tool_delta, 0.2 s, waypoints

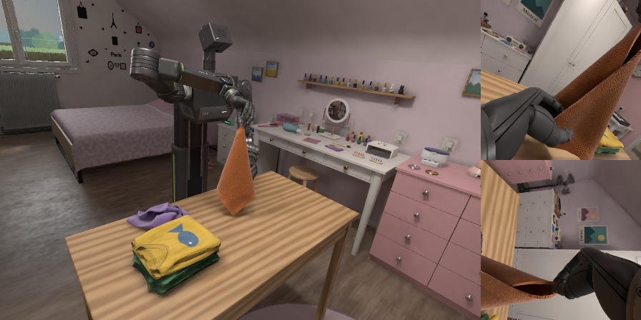R 32 225 892, -5 70 -72, 96 -17 -23, 0, tips 11 31 105, 14 42 105, 4 43 107, -10 38 102, -23 39 92. L 33 433 922, -66 26 -70, -73 0 69, 22, tips 13 -22 105, 17 -57 105, 4 -56 105, -10 -57 102, -23 -59 91. Base. Camera 1387, 3 37 93, 100 -8 0

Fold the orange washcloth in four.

R500500500t504519492i502489496m499493497r500500500l500500500 L500500501500500500498t500497500i500501500m500502500r500502500l500502500 B500500500
